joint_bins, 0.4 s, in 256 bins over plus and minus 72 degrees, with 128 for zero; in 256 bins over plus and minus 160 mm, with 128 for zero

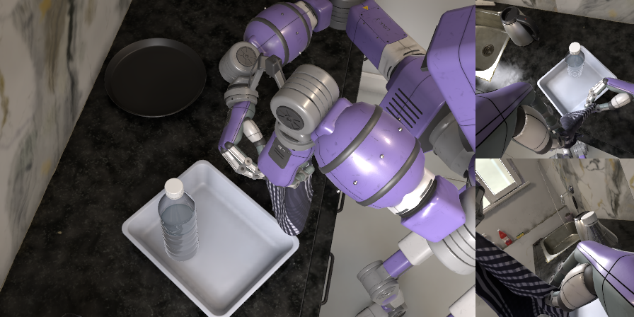R joints -38 79 72 115 151 -51 4, 407 -263 220, -16 90 -39, 98 18 0, 0, tips 15 39 125, 20 53 126, 4 48 126, -13 47 122. L joints 159 -15 -83 42 121 -110 75, 406 -179 379, -62 -13 -77, -77 -7 63, 0, tips 15 -38 125, 22 -50 126, 4 -49 126, -12 -47 122. Torso joints 348. Camera 793 238 1259, -29 -45 -85, -85 52 2

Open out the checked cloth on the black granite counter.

134 122 150 122 95 99 132 1 128 128 128 128 128 128 128 128 128 128 128 128 126 138 132 164 110 163 121 0 128 128 128 128 128 128 128 128 128 128 128 128 128
